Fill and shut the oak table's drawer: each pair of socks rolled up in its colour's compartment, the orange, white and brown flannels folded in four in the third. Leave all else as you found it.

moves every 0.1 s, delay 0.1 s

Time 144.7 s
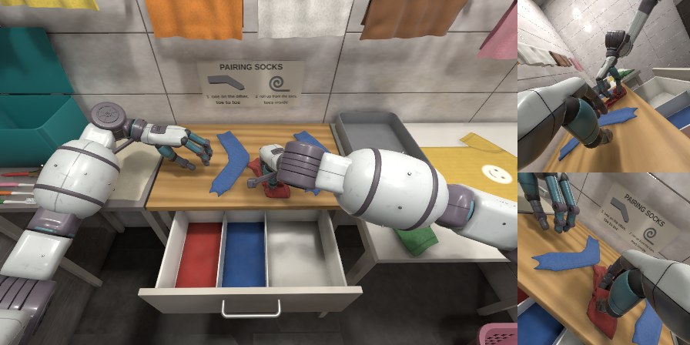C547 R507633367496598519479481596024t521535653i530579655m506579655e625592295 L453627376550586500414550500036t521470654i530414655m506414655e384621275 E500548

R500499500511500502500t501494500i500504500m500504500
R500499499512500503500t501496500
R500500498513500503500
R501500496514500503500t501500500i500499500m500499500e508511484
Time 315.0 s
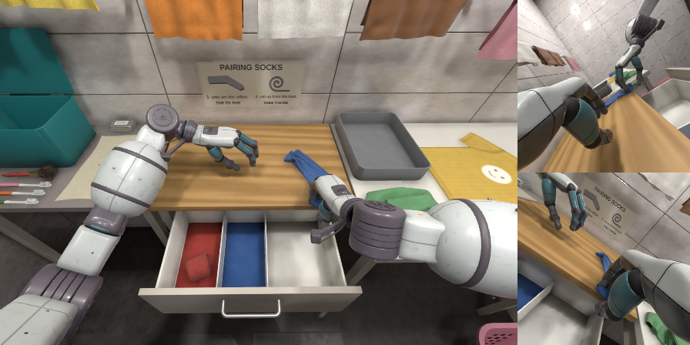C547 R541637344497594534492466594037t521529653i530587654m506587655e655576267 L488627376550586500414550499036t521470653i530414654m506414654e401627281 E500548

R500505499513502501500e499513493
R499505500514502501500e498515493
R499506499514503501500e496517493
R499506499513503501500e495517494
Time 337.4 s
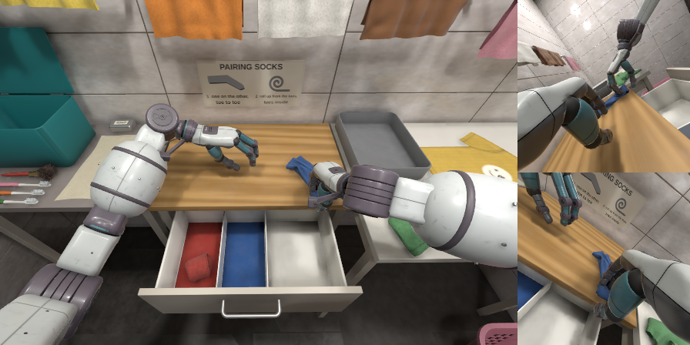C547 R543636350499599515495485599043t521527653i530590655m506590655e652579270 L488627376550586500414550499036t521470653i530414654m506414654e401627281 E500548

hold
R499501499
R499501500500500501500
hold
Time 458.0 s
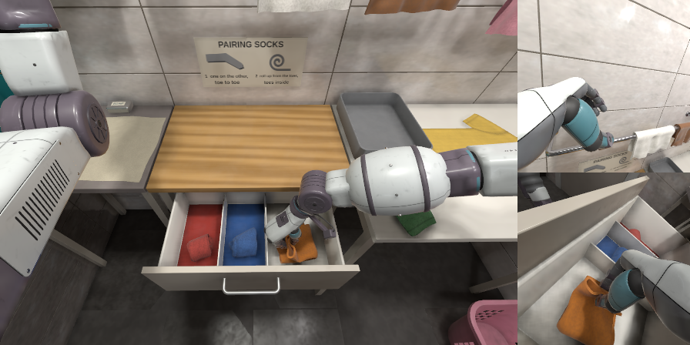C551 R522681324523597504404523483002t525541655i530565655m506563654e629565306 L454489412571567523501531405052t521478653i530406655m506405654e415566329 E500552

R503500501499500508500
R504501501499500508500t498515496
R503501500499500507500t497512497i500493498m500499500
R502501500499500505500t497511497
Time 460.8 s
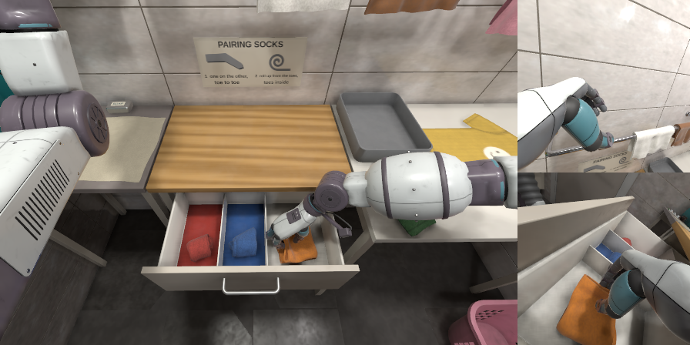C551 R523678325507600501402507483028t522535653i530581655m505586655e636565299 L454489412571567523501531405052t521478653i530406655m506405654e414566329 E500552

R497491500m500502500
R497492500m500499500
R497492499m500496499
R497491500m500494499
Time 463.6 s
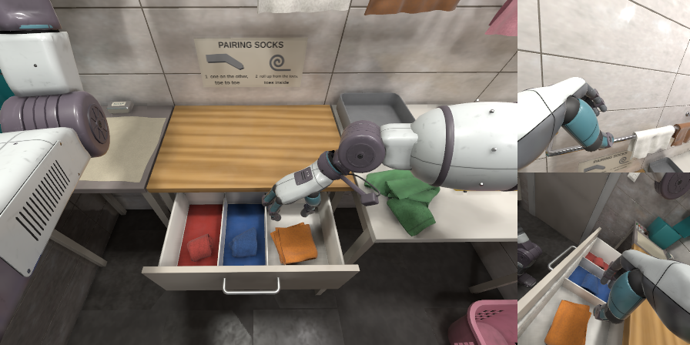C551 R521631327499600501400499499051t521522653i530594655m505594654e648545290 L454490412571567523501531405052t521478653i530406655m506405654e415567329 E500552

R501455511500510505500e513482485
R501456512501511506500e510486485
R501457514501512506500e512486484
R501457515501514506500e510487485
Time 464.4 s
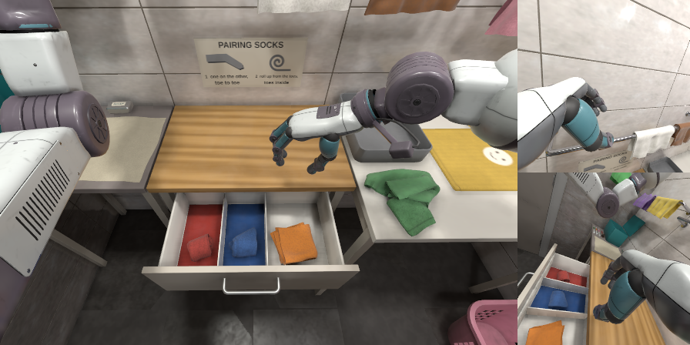C551 R521593339483598508408482535051t521522653i530594655m505594654e656532278 L454490412571567522501530405052t521478653i530406655m506405654e415566329 E500552

R500459519504514506500 L502501500t501501500i500499500m500499500
R499460521505514507500 L502502501499500499500t501503500i500498500m500498500
R498461522505514507500e501491497 L503502501498500498500i500498500
R498462523505515506500e500489500 L504503501498501498500t500502500
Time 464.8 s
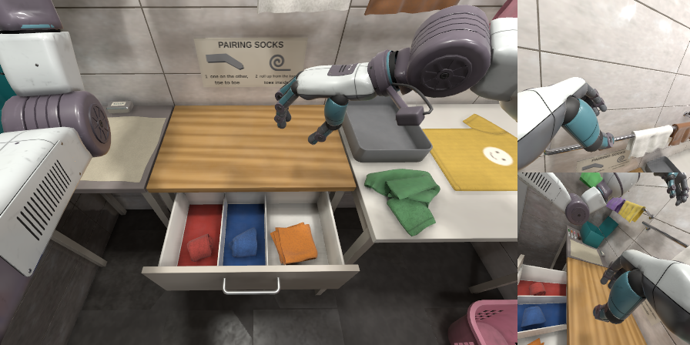C551 R520576348477596517419471552051t521522653i530594655m505594654e657529276 L455490412572566520501529404056t522480653i530404655m506404654e415567329 E500552

R497461524507515506500 L504504501498501498500
R496463525508515506500 L504505501497501497500
R496464526508515506500 L505504501497501497500
R496464527508515506500 L506504501497501497500
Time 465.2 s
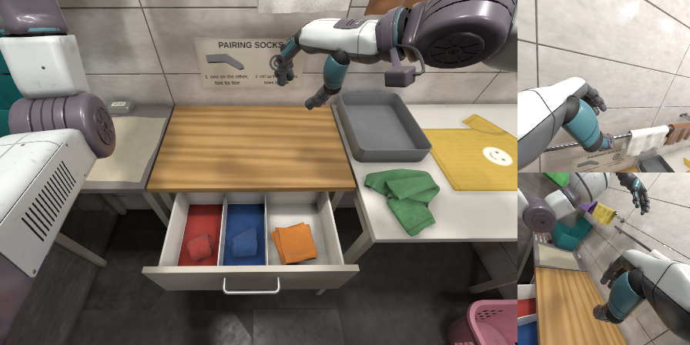C551 R519560359474591531435459564051t521522653i530594655m505594654e656527279 L457492412575564517500525403057t521481653i530404655m506404654e417568329 E500552

R497464527508515505500e492496514 L506505501497500497500
R496465527508515505500e488496518 L506505501497500497500
R495465527509515505500e486495520 L505505501497501497500
R494466528509515505500 L505504501497501496500e501504499
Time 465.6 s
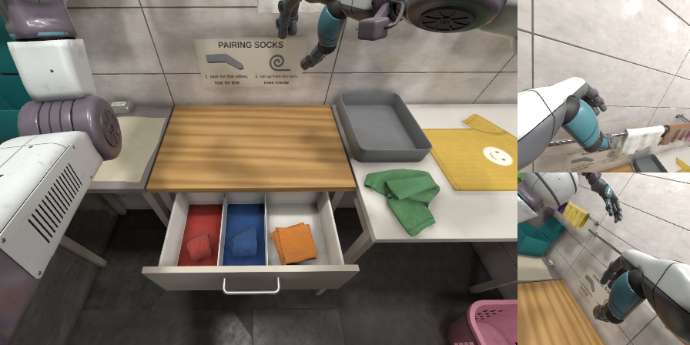C551 R517542373475584548456446572051t521522653i530594655m505594654e651525286 L460494412578561513500521402057t521481653i530404655m506404654e419569329 E500552

R495466529508516505500 L506505501497501496500e496504498
R495469531508515505500 L506505501496501496500e495504497
R495472532508514504500 L507507501496501495500e496505497
R496475535508514503500 L508506502496500494500e501507498
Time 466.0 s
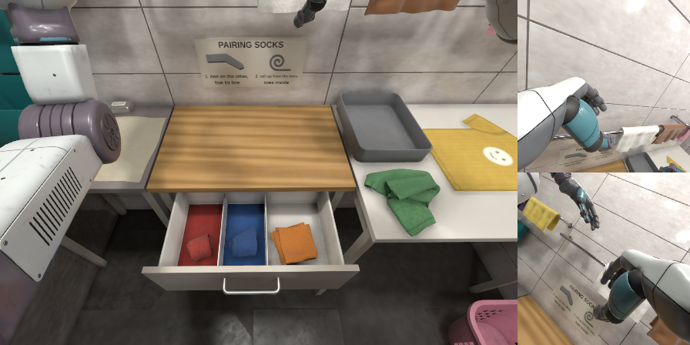C551 R515530384480578560473437573051t521522653i530594655m505594654e643522296 L463496412582557509500516401057t521481653i530404655m506404654e418571328 E500552

R496477536508514503500 L509508502495500494500
R495481538507513502500 L509509502494501494500e505508499
R495482540507513501500 L510508502495501493500e500508497
R495486542507513501500 L511509502494501492500e496509496
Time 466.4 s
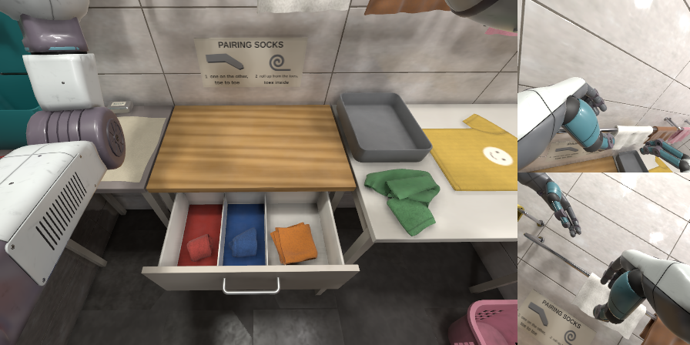C551 R514521400489571570489429570051t521522653i530594655m505594654e632521307 L467499413587550505501508400057t521481653i530404655m506404654e419575327 E500552

R495489542507512500500 L511510501494501492500e500510497
R497493536505510500500 L509509501495501494500
R498495527504507500500 L508505501496500495500
R500498514 L505502500
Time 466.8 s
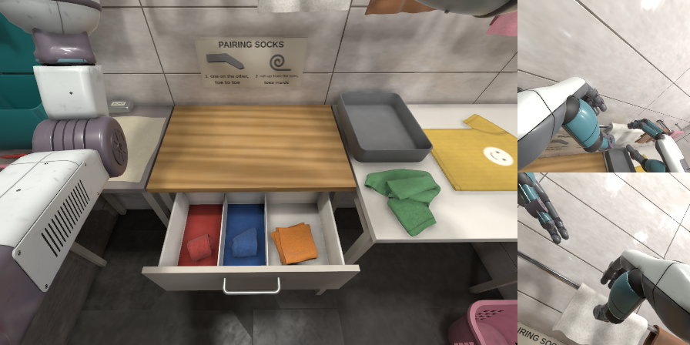C551 R513516416498565576500424565052t521522653i530594655m505594654e622520315 L471502413591541500500500400057t521481653i530404655m506404654e420578326 E500552

hold
R501500500501501499500
hold
hold
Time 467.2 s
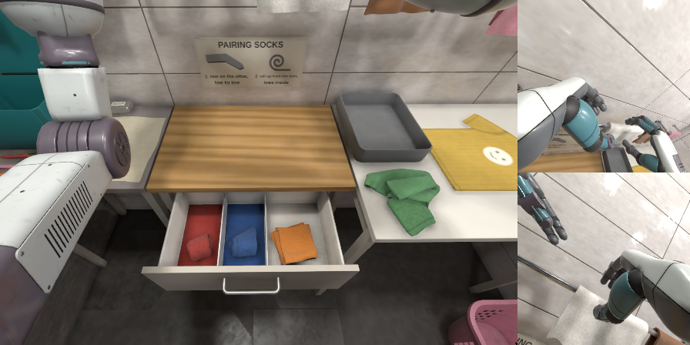C551 R513516417500565576500424565052t521522653i530594655m505594654e620521316 L471501413591541501501500400057t521481653i530404655m506404654e421578327 E500552

L500501501
hold
L501500500
L501500500
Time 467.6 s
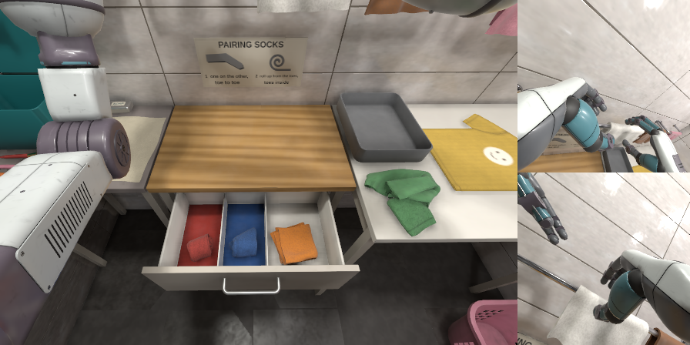C551 R513516417500565576500424565052t521522653i530594655m505594654e620521316 L471502413591541500500500400057t521481653i530404655m506404654e421578326 E500552

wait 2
E500498
E500482
E500452
E500421
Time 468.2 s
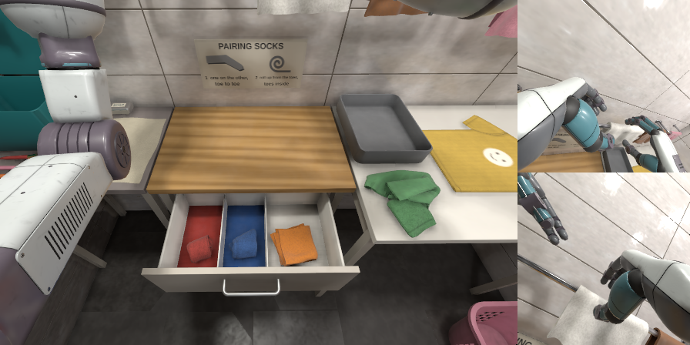C549 R513517416500565576500424565052t521522653i530594655m505594654e620521315 L471502413591541500500500400057t521481653i530404655m506404654e421579326 E500550

E500401
E500402
E500425
hold
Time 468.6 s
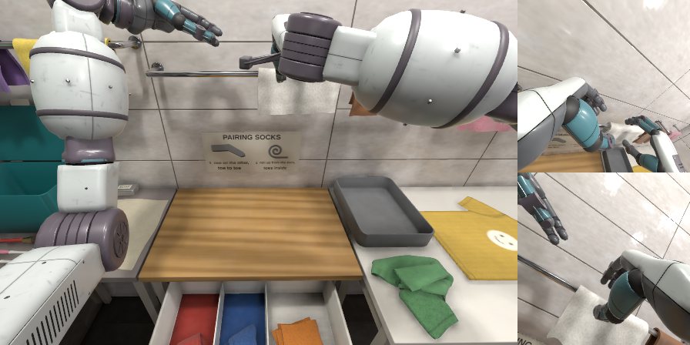C527 R514524412500565576500424565052t521522653i530594655m505594654e621529311 L472510409591541500500500400057t521481653i530404655m506404654e421587322 E500528

hold
hold
hold
hold
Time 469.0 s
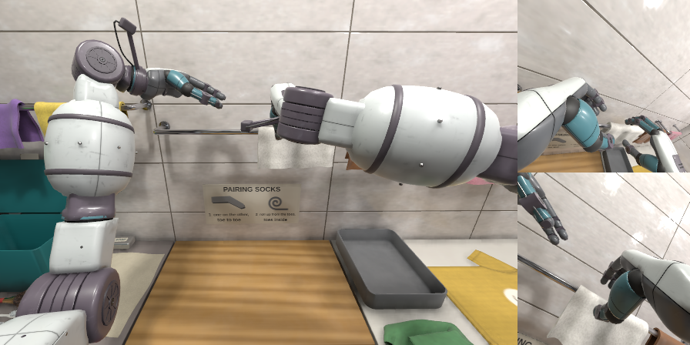C521 R514527412500565576500424565052t521522653i530594655m505594654e621531310 L473512409591541500500500400057t521481653i530404655m506404654e421589322 E500522

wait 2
R500502502e499497500
R500504506
R500506509
R500509511
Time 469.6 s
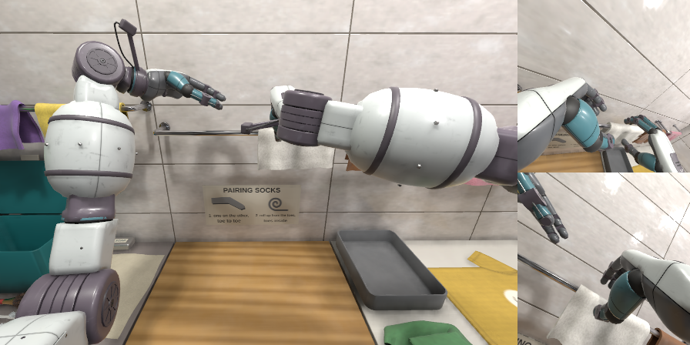C521 R514528414500565576500424565052t521522653i530594655m505594654e620531310 L473512409591541500500500400057t521481653i530404655m506404654e421589322 E500522

R500510513
R500509513
R500509512
R500509512e498504502
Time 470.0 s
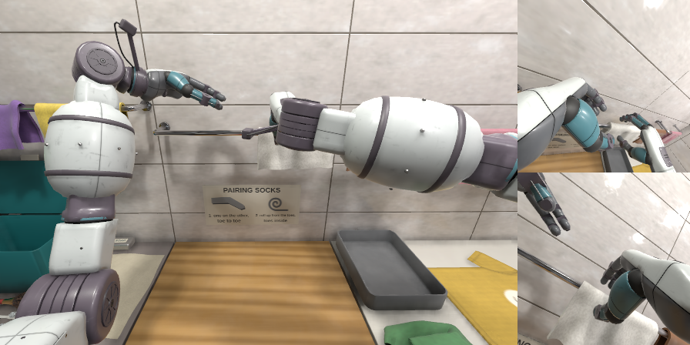C521 R514532419500565576500424565052t521522653i530594655m505594654e619534312 L473512409591541500500500400057t521481653i530404655m506404654e421589322 E500522

R500508510e497501502
R500505507
R500503504
hold
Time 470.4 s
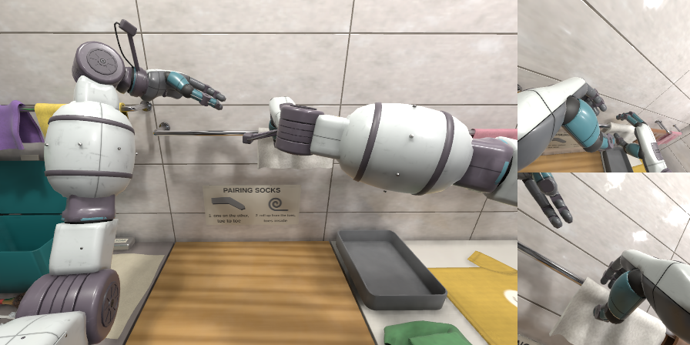C521 R514535422500565576500424565052t521522653i530594655m505594654e618535312 L473512409591541500500500400057t521481653i530404655m506404654e421589322 E500522

hold
hold
hold
hold
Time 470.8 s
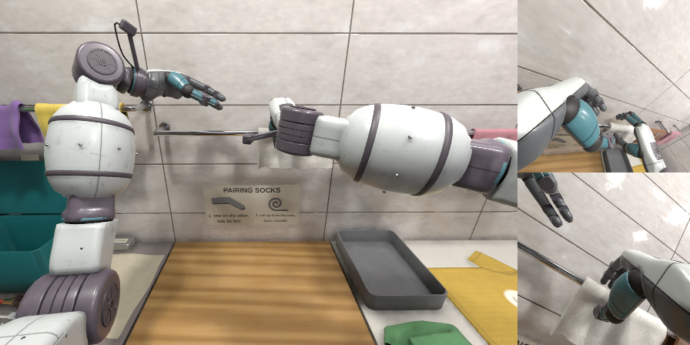C521 R514535422500565576500424565052t521522653i530594655m505594654e618535312 L473512409591541500500500400057t521481653i530404655m506404654e421589322 E500522

hold
hold
hold
Rt500505500i500497500m500497500
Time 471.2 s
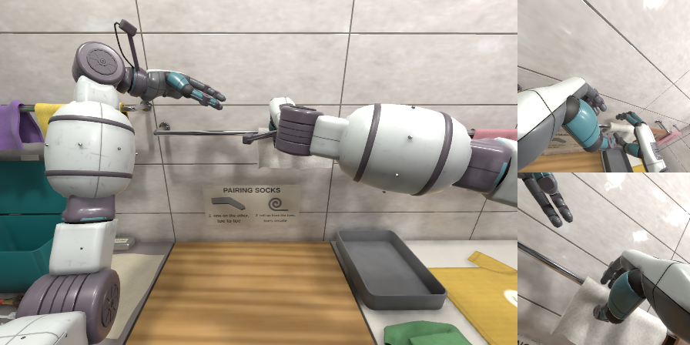C521 R514535422500565576500424565052t521522653i530594655m505594654e618535312 L473512409591541500500500400057t521481653i530404655m506404654e421589322 E500522

Rt500508500i500495500m500495500
Ri500495500m500495500
Rt500505500i500495500m500495500
Rt500504500i500495500m500495500
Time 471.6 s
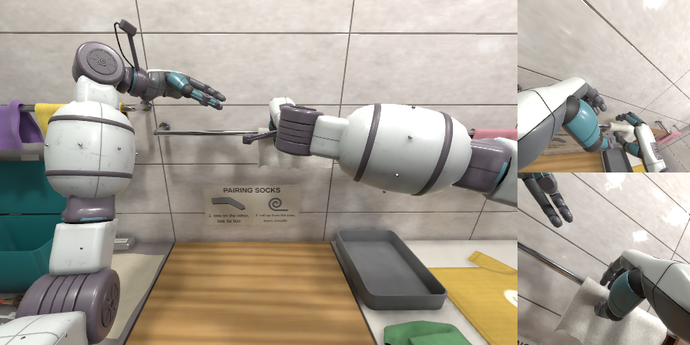C521 R514535422500565576500424565037t522530653i530587655m505588654e618535312 L473512409591541500500500400057t521481653i530404655m506404654e421589322 E500522

Rt500504500i500495500m500495500
Rt500505500i500495500m500495500
Rt500505500i500495500m500495500
Rt500505500i500495500m500495500
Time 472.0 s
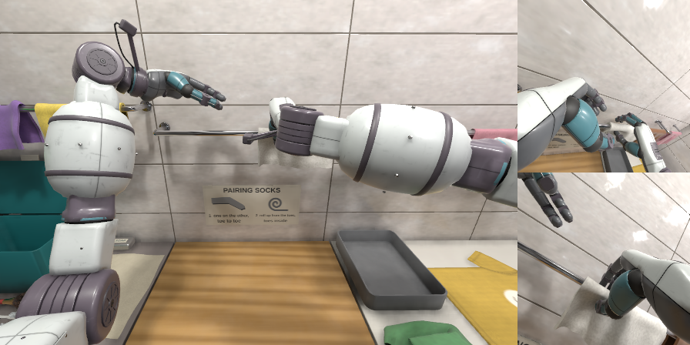C521 R514535422500565576500424565027t522534654i530582655m505582655e618535312 L473512409591541500500500400057t521481653i530404655m506404654e421589322 E500522

Rt500505500i500495500m500495500
Rt500505500i500495500m500495500
Rt500506500i500495500m500495500
Rt500507499i500495500m500495500
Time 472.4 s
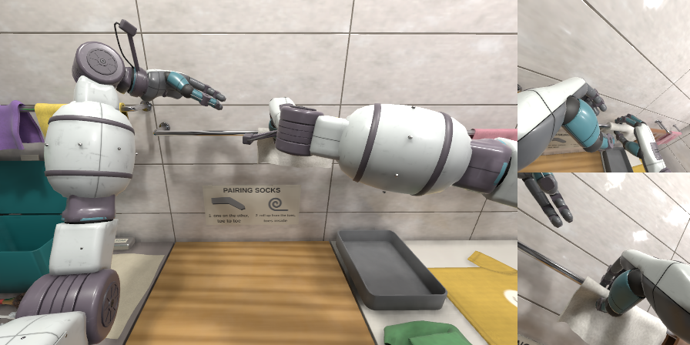C521 R514535422500565576500424565019t522537654i530576655m505576655e618535312 L473512409591541500500500400057t521481653i530404655m506404654e421589322 E500522

Rt500503499i500494500m500494500
Ri500493500m500494500
Ri500497499m501493499
Rt500509498i499495498m501497498
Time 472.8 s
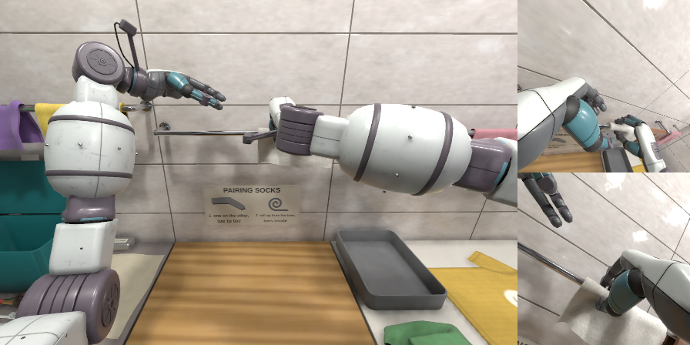C521 R514534422500565576500424565017t522536654i530574656m506573656e618535312 L473512409591541500500500400057t521481653i530404655m506404654e421589322 E500522

Rt500513497i499493497m501496497
Rt501516496i499491497m500495497
hold
hold
hold
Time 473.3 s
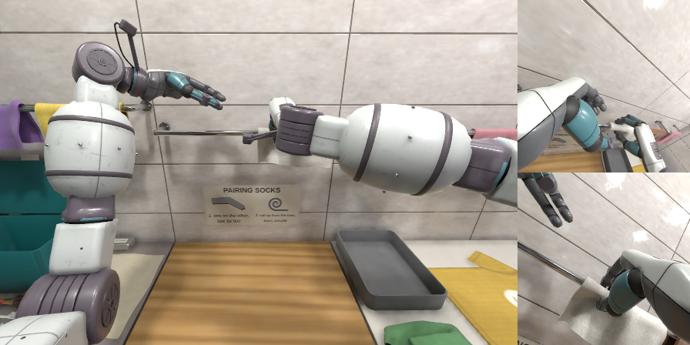C521 R514535422500565576500424565016t521538654i529574655m506574655e618535312 L473512409591541500500500400057t521481653i530404655m506404654e421589322 E500522

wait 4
R501499499
R501498498
hold
R500498497
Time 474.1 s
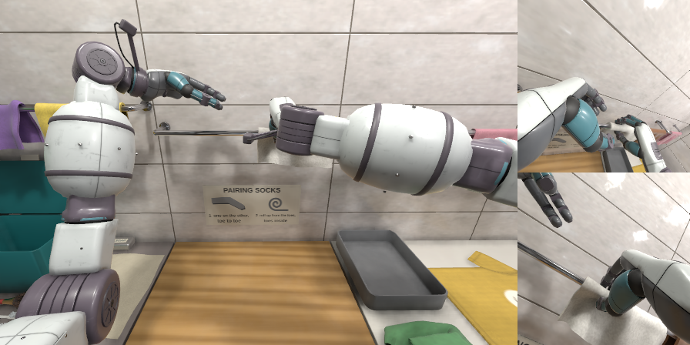C522 R514535422500565576500424565016t521538654i529574655m506574655e618535312 L473513409591541500500500400057t521481653i530404655m506404654e421589322 E500522

R500497496
hold
R501496496
R501496495
R500496495
R500495494
hold
R500494494i500490497
R500494493
hold
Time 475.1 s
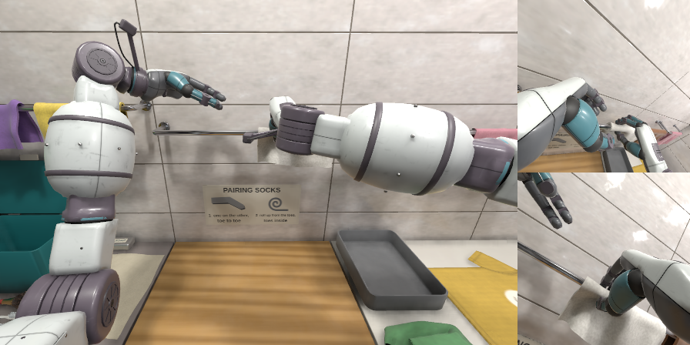C522 R514534421500565576500424565017t522537654i530575655m505575656e618535311 L473513409591541500500500400057t521481653i530404655m506404654e421589321 E500522

R500494493
R500494493
R500493493
R500493493
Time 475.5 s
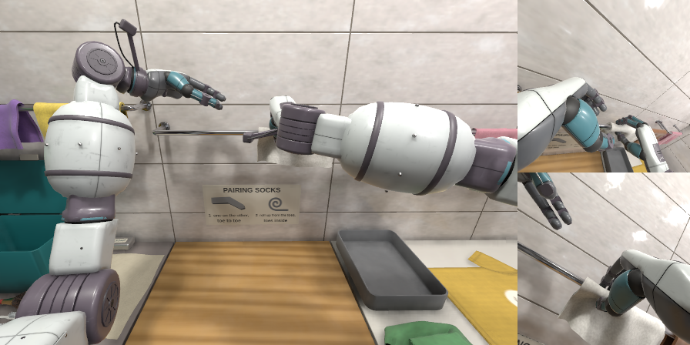C522 R514534421500565576500424565018t522537654i530575656m505575656e618535311 L473513409591541500500500400057t521481653i530404655m506404654e421589321 E500522

R500493492
hold
R499494493
R499495494
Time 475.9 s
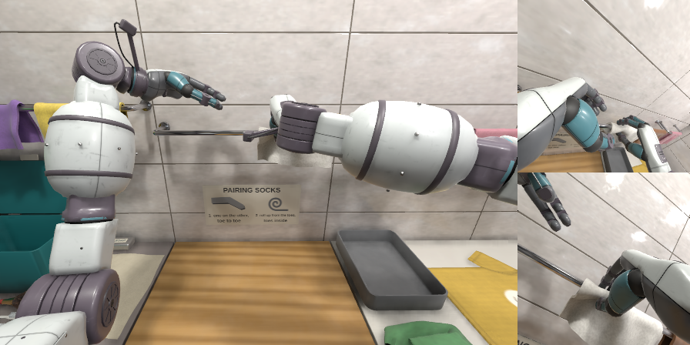C521 R514532420500565576501424565018t521537654i530575656m505575656e619534311 L473512409591541500500500400057t521481653i530404655m506404654e421589322 E500522

L500500499
R500501500
hold
R500502502
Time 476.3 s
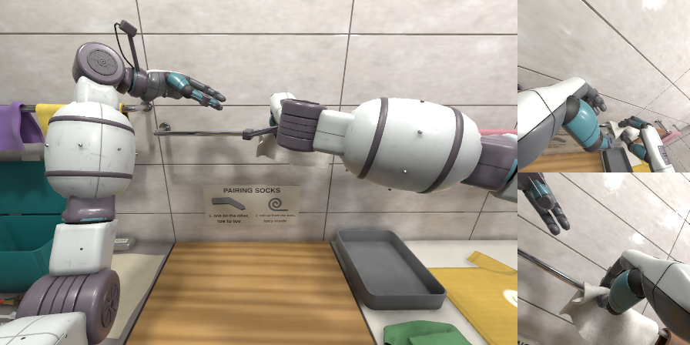C521 R514531419500564576500424564004t522545652i530568654m506570654e619534312 L473513409591541500500500400057t521481653i530404655m506404654e421589322 E500522

R500501501
R500501501
R500500501
R500500500
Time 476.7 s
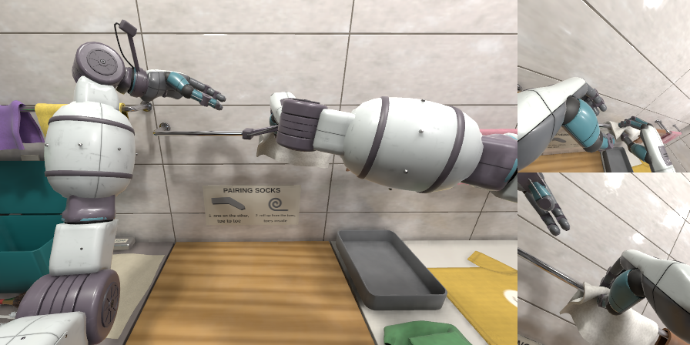C521 R514531418500565576500424565004t522545652i530568654m506570654e619534312 L473512409591541500500500400057t521481653i530404655m506404654e421589322 E500522

hold
R500499499
hold
R500499499
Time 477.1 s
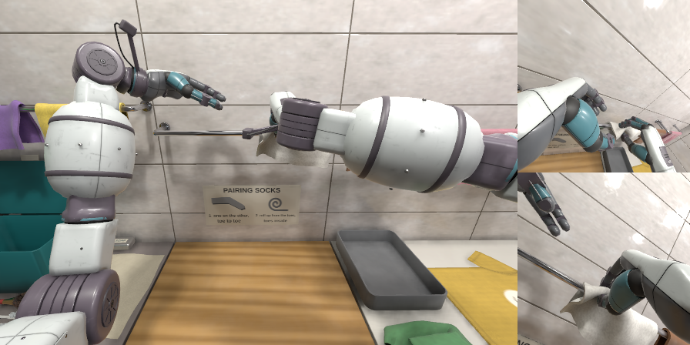C521 R514531418500565576500424565003t522545652i530568654m506570654e619534311 L473512409591541500500500400057t521481653i530404655m506404654e421589322 E500522

R500499499
hold
hold
hold
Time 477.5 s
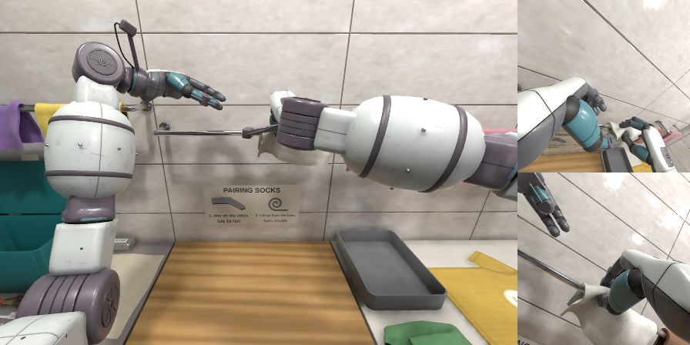C521 R514530417500565576500424565003t522545652i530568654m506570654e619533311 L473512409591541500500500400057t521481653i530404655m506404654e421589322 E500522

hold
hold
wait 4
R500498500499500501500
R501497501497499502500
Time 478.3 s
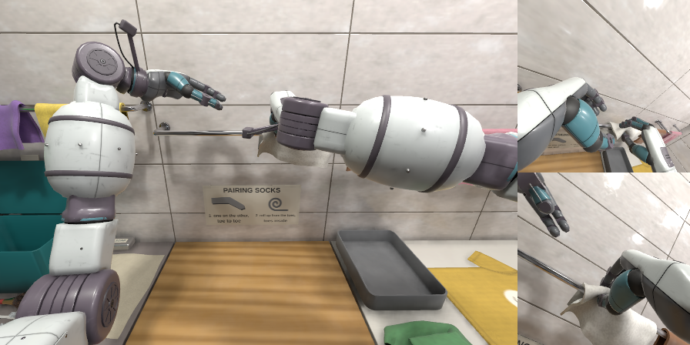C521 R514530417500565576500424565003t522545652i530568654m506570654e619533311 L473513409591541500500500400057t521481653i530404655m506404654e421589322 E500522

R501495502495499504500e502494498
R502494503493499505500e501491498
R502493503493498505500
R502493502493498505500
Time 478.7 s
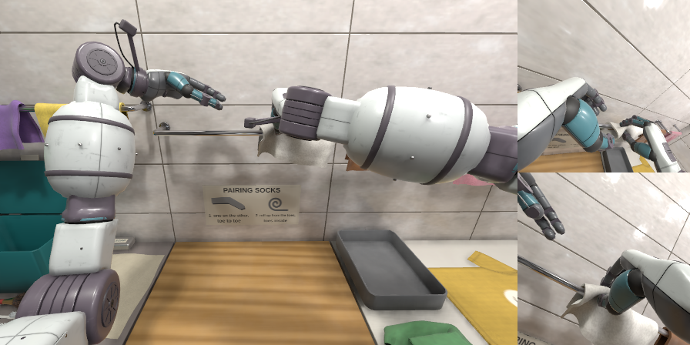C521 R514528418494571570504430571003t522546652i530568654m506569653e620531311 L473513409591541500500500400057t521481653i530404655m506404654e421589322 E500522

R503494503493499505500
R502493503493499505500
R501494503493498505500
R502494502493498505500
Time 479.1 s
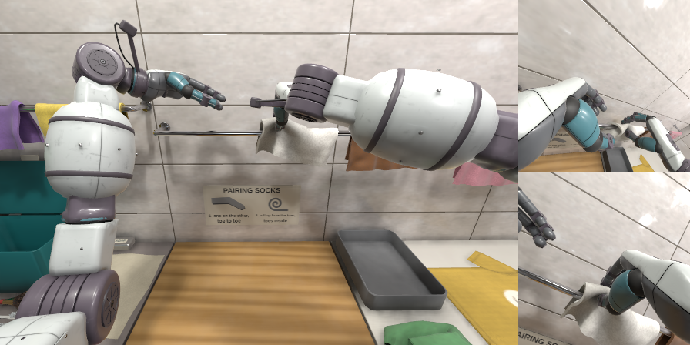C521 R515526419487577562507438578003t521546652i530568654m506569653e620529310 L473513409591541500500500400057t521481653i530404655m506404654e421589322 E500522

R503493502493498505500
R503493503493499505500
R502493503493499505500
R501493503493498505500
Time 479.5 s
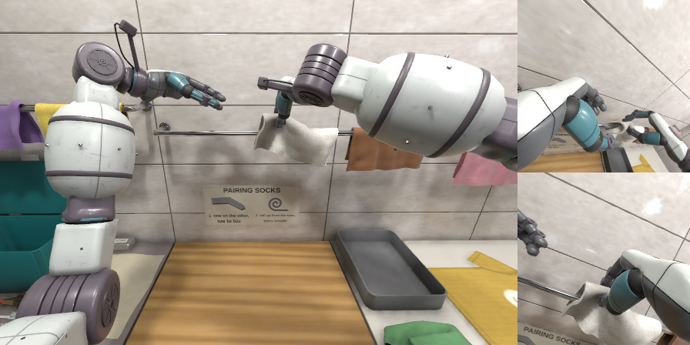C521 R516524420481582555510446584003t521546652i530568654m506569653e619528310 L473513409591541500500500400057t521481653i530404655m506404654e421589322 E500522

R501493503493498505500e498493500
R502494503493499505500
R502494502493499505500
R502495503493498505500
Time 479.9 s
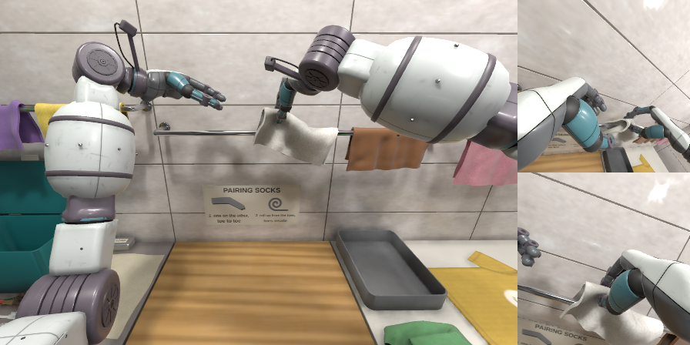C521 R516521420474585546511456589003t521546652i530568654m506569653e618526310 L473513409591541500500500400057t521481653i530404655m506404654e421589322 E500522

R503494503493498505500
R503494503493499505500
R503494503493499505500
R502494503493499505500
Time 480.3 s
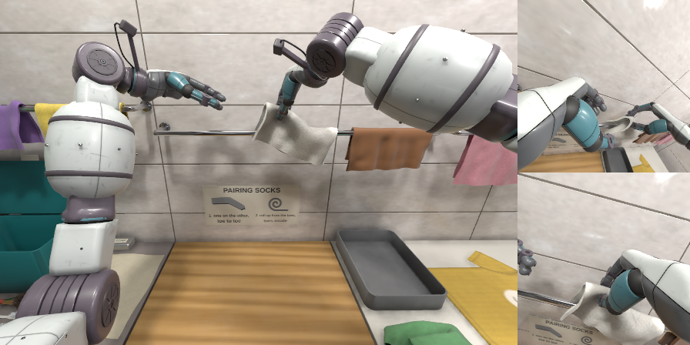C521 R516519421467587536512466593003t521546652i530568654m506569653e617525311 L473513409591541500500500400057t521481653i530404655m506404654e421589322 E500522

R501495502495499504500
R500496502496499503500
R500498501498499502500
hold
